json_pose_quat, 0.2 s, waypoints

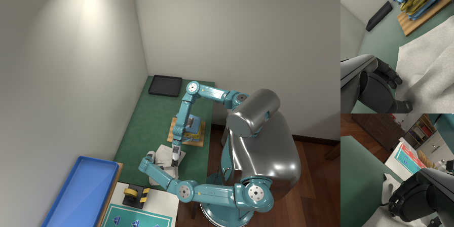R 426 -30 35, 5 20 -98, 19 96 21, 0, tips 16 44 122, 21 56 125, 4 55 123. L 580 -39 16, 0 -1 -100, -13 99 -1, 38, tips 15 -20 125, 21 -73 126, 4 -73 125. Base. Camera 356 466 1195, 10 -61 -78, -99 -9 -5
{"right": {"position": [0.426, -0.030, 0.035], "rotation": [0.013, 0.097, 0.990, 0.105], "gripper": 0.000, "thumb": [0.016, 0.044, 0.122], "index": [0.021, 0.056, 0.125], "middle": [0.004, 0.055, 0.123]}, "left": {"position": [0.580, -0.039, 0.016], "rotation": [0.002, -0.064, 0.998, -0.005], "gripper": 0.038, "thumb": [0.015, -0.020, 0.125], "index": [0.021, -0.073, 0.126], "middle": [0.004, -0.073, 0.125]}, "base": [0.000, 0.000, 0.000]}

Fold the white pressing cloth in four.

{"right": {"position": [0.426, -0.031, 0.035], "thumb": [0.017, 0.054, 0.118], "index": [0.020, 0.047, 0.122]}, "left": {"position": [0.579, -0.039, 0.012], "rotation": [0.002, -0.063, 0.998, -0.007], "gripper": 0.030, "thumb": [0.015, -0.028, 0.123], "index": [0.021, -0.068, 0.124], "middle": [0.004, -0.072, 0.125]}}
